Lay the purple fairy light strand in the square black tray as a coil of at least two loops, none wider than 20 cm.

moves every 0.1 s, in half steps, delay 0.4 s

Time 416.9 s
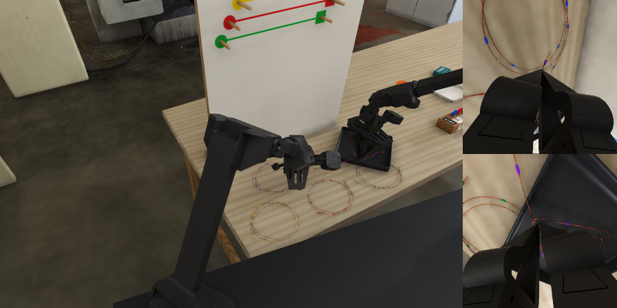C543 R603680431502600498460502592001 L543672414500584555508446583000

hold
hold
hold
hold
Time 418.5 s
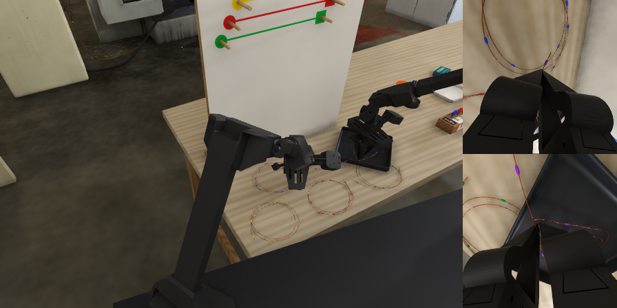C543 R603680431502600499460502592001 L543672414500584555508446583000

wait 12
L504484508
hold
hold
hold
hold
hold
hold
hold
R487472506504498505500 L503482509
R488456504504492505500 L505470515507500497500
R492440504504480505500 L507458519509500497500
R501436506504446508500 L513454523511502498500
R512440510503412509495 L524454525512502496500
R530454513504386508500 L542458528512504496500
R543464521503378507500 L558464529513506494500
R553468532503376507500 L569476529512506496500
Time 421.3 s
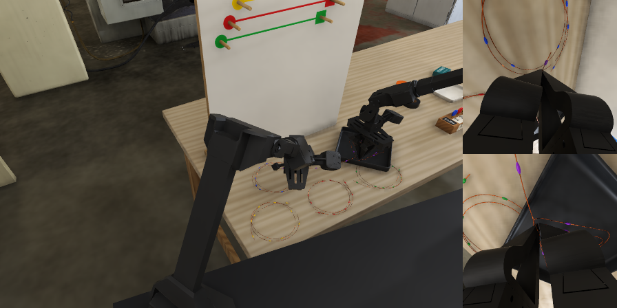C543 R603679431503600498457503590001 L543672414500584555509445583000

R558470546503376507500 L571484530512504496500
R557474555503376507500 L570486532513502499500
R553476561503378507500 L566486534513500499500
R546478564503378507500 L559486534511498498500
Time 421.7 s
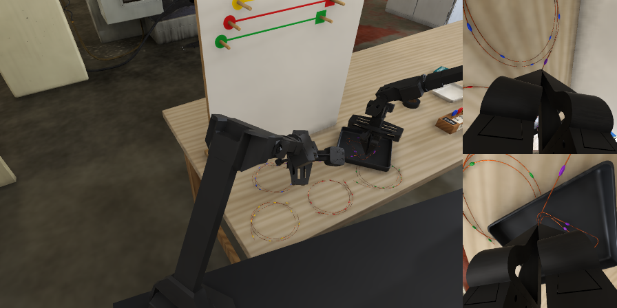C543 R608675431502600498414503551000 L547669417502581558510442581000

R539480564503380507500 L550486533511498498500
R527482556506394506500 L538486530
R519484548506416506500 L526488527
R509490537506448506500 L515492524506496499500
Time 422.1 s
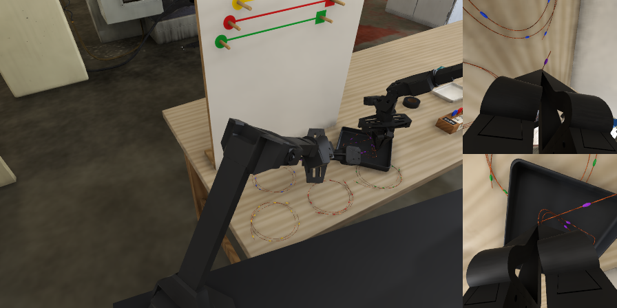C543 R617675436502600498402502478000 L559669420504578562511438578000

R505496529505476503500 L511494524
R502504526503504502500 L510496521
R502512523503518502500 L511496519
R501514520503524502500 L510494514
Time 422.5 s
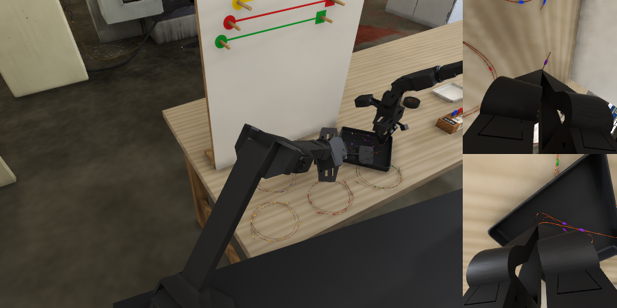C543 R622675442501600498436499423000 L567669422505576565512435575000

R499514516505520503500 L509494511
R498514511503512502500 L508492510
R499512509503506502522 L506490509
R501508506
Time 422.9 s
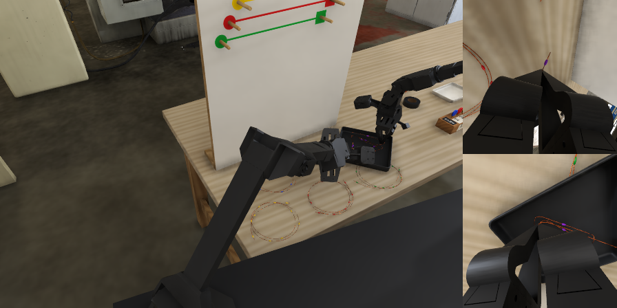C543 R623677444501600499442499419000 L569671424504576565511435575000

hold
hold
R498490506502504501500
R494456508502516501500
